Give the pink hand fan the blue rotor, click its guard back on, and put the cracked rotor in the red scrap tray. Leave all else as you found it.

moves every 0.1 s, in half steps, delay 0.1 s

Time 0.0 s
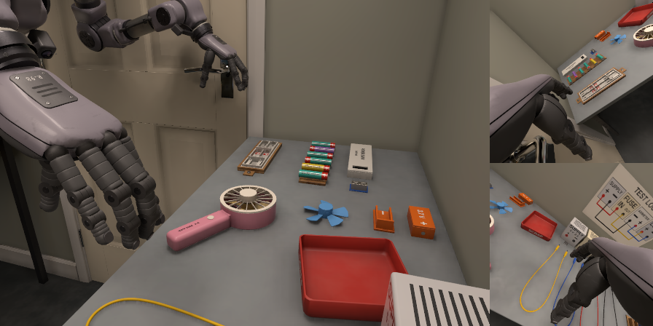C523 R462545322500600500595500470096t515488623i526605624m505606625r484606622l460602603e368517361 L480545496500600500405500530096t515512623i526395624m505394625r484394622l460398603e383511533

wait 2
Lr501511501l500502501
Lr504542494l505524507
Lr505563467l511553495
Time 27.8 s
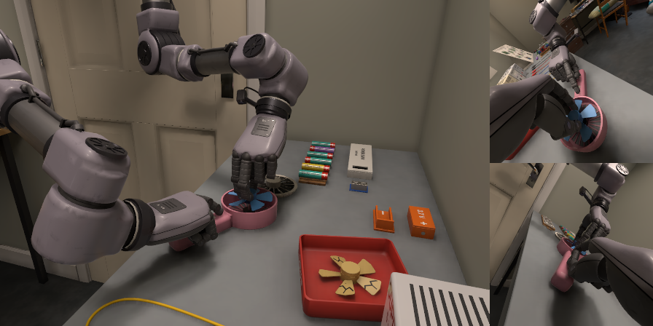C523 R478586366528589535562455564000t532580591i526610621m505541564r489538558l473536554e400515379 L498576390495600499543503590018t515472624i522440626m505439625r488457555l472459551e450521458

Ri500498501 L498518501
L499514503
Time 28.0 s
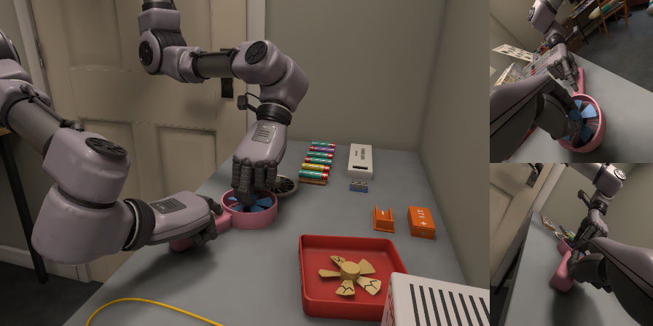C523 R478586366528589535563455564000t532580591i526610621m505541564r489538558l473536554e400515379 L498578390495600499543503590018t515472624i522440626m505439625r488457555l472459551e450521458

L501508502
hold
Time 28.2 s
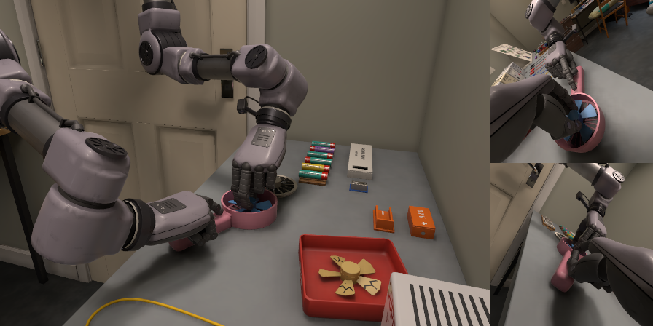C523 R478586366528589535563455564000t532580591i526610621m505541564r489538558l473536554e400515379 L498579390495600498543504590018t515472624i522440626m505439625r488457555l472459551e450521458

Lt504475492i499516494m500510496
Lt504472490i499518493m500511495
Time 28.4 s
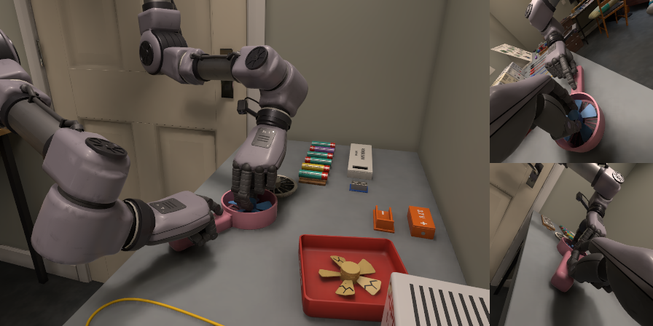C523 R478586366528589535562455564000t532580591i526610621m505541564r489538558l473536554e400515379 L498579390495600498543504590018t515472624i522440626m505440625r488457555l472459551e450521458

Lt503477493i499514495m500509496
Lt501492499i500505499m500503499
L499500503t500501500i500499500m500499500
hold
Lt500501500i500499500m500499500
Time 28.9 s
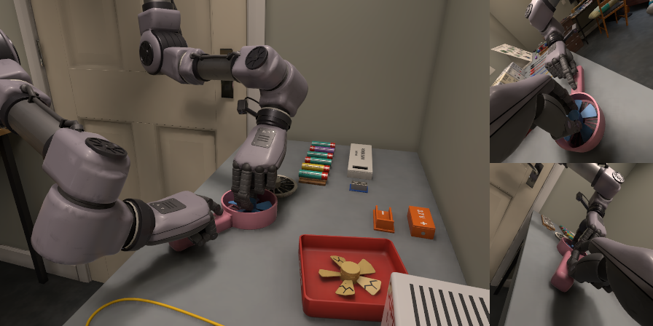C523 R478586366528589535562455564000t532580591i526610621m505541564r489538558l473536554e400515379 L498579390495600498543503590021t515474625i522439626m505438625r488457555l472459551e450521458

L500500500i500499500m500499500
Rt500490511 L500496500t500502500i500497500m500497500
